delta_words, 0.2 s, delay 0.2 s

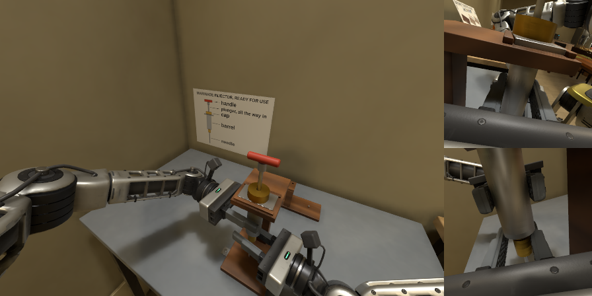R 50 375 267, -74 0 67, 67 0 74, 31. L 76 315 253, 80 0 -60, -60 -1 -80, 34. Base. Camera 506, 0 48 88, 100 0 0

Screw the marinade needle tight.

R right 4 away 21 cw 6 close 1 L right 1 away 1 tipaway 0 close 6 B500500500
